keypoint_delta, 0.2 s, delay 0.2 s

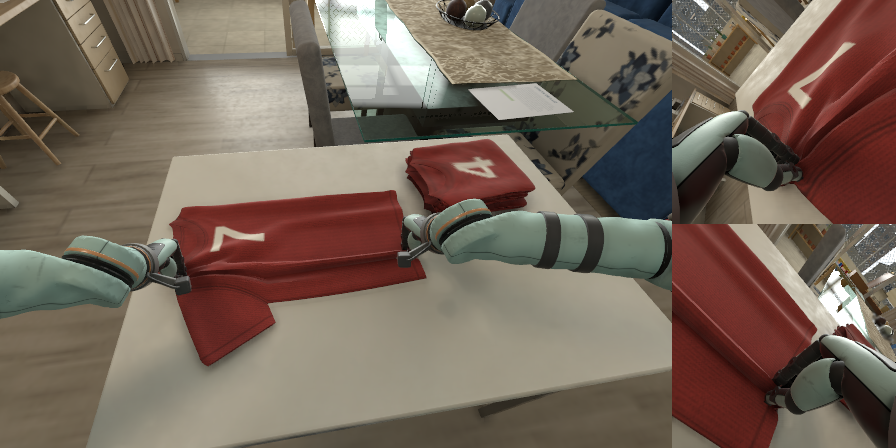R 156 490 342, 0 100 0, -15 0 99, 0, tips 13 29 105, 17 41 105, 3 41 105. L -268 489 277, 0 100 0, 16 0 -99, 0, tips 12 -29 105, 18 -41 105, 3 -42 106. Base. Head -8 38. Camera 503, 2 77 64, 100 -3 0

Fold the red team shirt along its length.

R500497504t507544471i497473483m502485490 L499498504498499503500499495t507455472i496528482m502516490 B500500500
